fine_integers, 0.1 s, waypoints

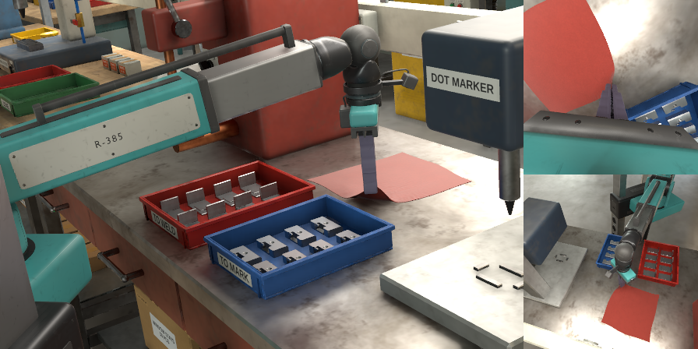R 478 -549 40, 1 1 -100, -99 -10 -1, 2. Camera -920 -771 601, 90 28 -34, 25 -96 -12
47760,-54873,4004,-23194,20987,-78,200

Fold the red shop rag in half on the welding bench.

48179,-54985,4854,-23994,20188,17,421
